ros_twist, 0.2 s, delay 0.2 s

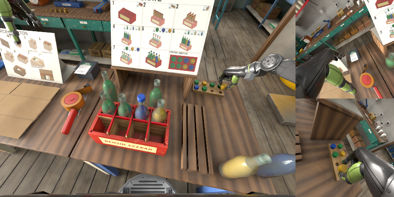R 578 -413 111, 1 -1 -100, 84 54 0, 12, tips 15 27 124, 15 65 125, 7 44 66, -10 41 58, -21 40 52. L 522 387 416, 0 0 -100, -100 -1 0, 96, tips 15 12 123, 21 -106 124, 4 -106 125, -13 -107 122, -28 -104 102. Base. Head 0 52. Camera 99 0 601, 62 0 -79, 0 -100 0

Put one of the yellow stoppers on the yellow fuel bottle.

right_twist: {linear: {x: -0.129, y: 0.158, z: 0.106}, angular: {x: -0.02, y: 0.02, z: 0.34}}
right_gripper: {position: 0.000}
right_thumb: {thumb_x: 0.000, thumb_y: 0.000, thumb_z: 0.000}
right_index: {index_x: 0.000, index_y: 0.000, index_z: 0.000}
right_middle: {middle_x: 0.000, middle_y: 0.000, middle_z: 0.000}
right_ring: {ring_x: 0.000, ring_y: 0.000, ring_z: 0.000}
right_little: {little_x: 0.000, little_y: 0.000, little_z: 0.000}
left_twist: {linear: {x: 0.000, y: 0.000, z: 0.000}, angular: {x: 0.00, y: 0.00, z: 0.00}}
left_gripper: {position: 0.096}
left_thumb: {thumb_x: 0.000, thumb_y: 0.000, thumb_z: 0.000}
left_index: {index_x: 0.000, index_y: 0.000, index_z: 0.000}
left_middle: {middle_x: 0.000, middle_y: 0.000, middle_z: 0.000}
left_ring: {ring_x: 0.000, ring_y: 0.000, ring_z: 0.000}
left_little: {little_x: 0.000, little_y: 0.000, little_z: 0.000}
cmd_vel: {linear: {x: 0.000, y: 0.000}, angular: {z: 0.00}}
head: {pan: 0.00, tilt: 0.00}
